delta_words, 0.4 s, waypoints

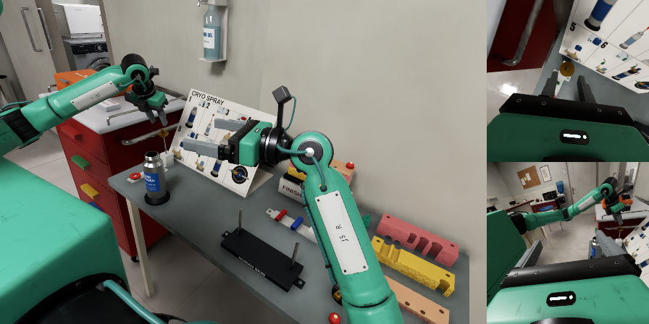R -58 229 468, -92 7 38, 38 3 92, 110. L -280 391 876, 14 93 35, 93 -1 -36, 40. Base. Camera 591, 4 53 85, 100 -7 0

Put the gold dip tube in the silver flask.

R away 1 L right 5 down 42 away 18 tipaway 0 B500500500
